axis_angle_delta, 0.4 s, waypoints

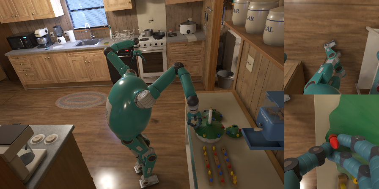R 335 -415 96, 14 4 -99, 93 -35 12, 0, tips 0 -6 143, 12 16 147, -12 -1 143. L 237 525 269, 0 0 -100, 89 -46 0, 126, tips 0 75 145, 12 -74 147, -12 -74 147. Base. Camera -233 -1244 1000, 22 82 -53, 94 -32 -12

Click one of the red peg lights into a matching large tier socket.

right position: 0.1 0.0 1.0; rotation: -0.06 1.00 -0.03 0.9; gripper: 1.1; thumb: 0.0 -1.0 0.1; index: 0.0 0.9 -0.1; middle: 0.0 1.2 0.1
left position: 0.0 -0.1 0.1; rotation: -0.92 -0.27 -0.29 0.4
base: 0.0 0.0 0.0
